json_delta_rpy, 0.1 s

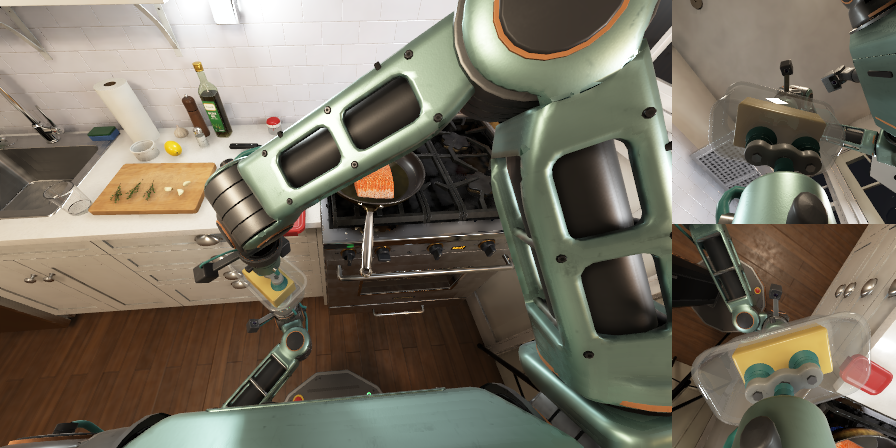R 348 108 1104, 5 7 -100, 71 70 9, 0. L 344 106 1066, 1 0 100, -71 -70 0, 0. Camera 125 -5 1553, 61 -5 -79, -7 -100 0

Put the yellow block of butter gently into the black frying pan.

{"right": {"position": {"x": -0.6, "y": 0.4, "z": 15.4}}}
